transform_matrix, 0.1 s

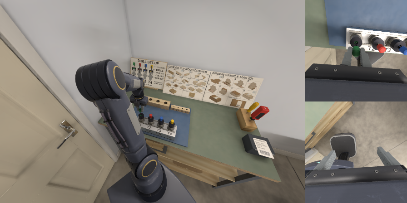R 391 -278 1197, 0 0 -100, 0 -100 0, 110. L 230 497 1046, 0 0 -100, 58 -81 0, 19. Base. Head 54 45. Camera 20 66 1597, 42 57 -71, 80 -59 0
right matrix: 1.000 0.000 -0.002 0.391 0.000 -1.000 0.001 -0.278 -0.002 -0.001 -1.000 1.197; gripper: 0.110
left matrix: 0.811 0.585 -0.003 0.230 0.585 -0.811 -0.001 0.497 -0.003 -0.001 -1.000 1.046; gripper: 0.019
base: 0.000 0.000 0.000
head: 0.934 0.784

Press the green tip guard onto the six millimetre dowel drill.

right matrix: 1.000 0.000 -0.001 0.391 0.000 -1.000 0.001 -0.278 -0.001 -0.001 -1.000 1.197
left matrix: 0.811 0.585 -0.001 0.229 0.585 -0.811 0.002 0.497 0.000 -0.002 -1.000 1.044; gripper: 0.000
head: 0.932 0.783
